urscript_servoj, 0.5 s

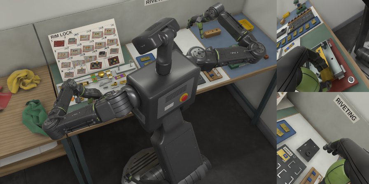R joints 107 117 -86 122 90 -73 6, 301 -489 1102, 1 0 -100, 100 -1 1, 96, tips 15 -12 123, 21 106 124, 4 106 125, -13 107 122, -28 104 102. L joints 48 55 -67 100 109 -72 -71, 346 183 870, -17 -5 -98, 25 96 -10, 26, tips 15 -26 124, 23 -66 125, 6 -66 125, -10 -43 56, -22 -42 51. Torso joints 470. Base. Camera -610 575 2169, 53 -37 -76, -60 -80 -2
servoj([1.8639, 2.0401, -1.4942, 2.1320, 1.5766, -1.2777, 0.1045]) # right
rq_move(0) # right
set_thumb([0.015, -0.012, 0.123]) # right
set_index([0.021, 0.106, 0.124]) # right
set_middle([0.004, 0.106, 0.125]) # right
set_ring([-0.013, 0.107, 0.122]) # right
set_little([-0.028, 0.104, 0.102]) # right
servoj([0.8323, 0.9615, -1.1655, 1.7416, 1.8941, -1.2583, -1.2385]) # left
rq_move(186) # left
set_thumb([0.015, -0.026, 0.124]) # left
set_index([0.023, -0.066, 0.125]) # left
set_middle([0.006, -0.066, 0.125]) # left
set_ring([-0.010, -0.043, 0.056]) # left
set_little([-0.022, -0.042, 0.051]) # left
set_torso([0.470])
set_base([0.000, 0.000, 0.0000])

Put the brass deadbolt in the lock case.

servoj([0.8052, 1.0151, -1.1720, 1.8082, 1.8724, -1.1518, -1.2914]) # left
rq_move(226) # left
set_thumb([0.018, -0.060, 0.110]) # left
set_index([0.021, -0.048, 0.120]) # left
set_middle([0.006, -0.050, 0.118]) # left
set_ring([-0.010, -0.044, 0.056]) # left
set_little([-0.021, -0.042, 0.051]) # left
set_base([0.000, 0.000, 0.0001])
